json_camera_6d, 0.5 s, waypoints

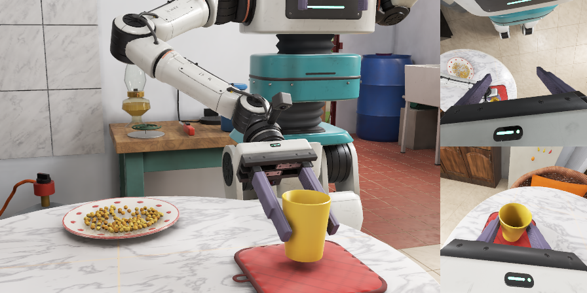R 129 119 730, 28 69 -67, -94 7 -33, 67. L 237 -298 1040, 0 98 21, 96 -6 26, 128. Camera 348, 0 -98 -21
{"right": {"position": [0.129, 0.119, 0.730], "rotation": [0.177, -0.725, -0.666, -0.943, 0.068, -0.325], "gripper": 0.067}, "left": {"position": [0.237, -0.298, 1.040], "rotation": [-0.270, -0.203, 0.941, 0.963, -0.059, 0.264], "gripper": 0.128}}

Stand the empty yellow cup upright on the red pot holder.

{"right": {"position": [0.132, 0.140, 0.735], "rotation": [0.181, -0.726, -0.664, -0.940, 0.071, -0.335], "gripper": 0.062}, "left": {"position": [0.237, -0.298, 1.040], "rotation": [-0.271, -0.204, 0.941, 0.963, -0.059, 0.264], "gripper": 0.128}}
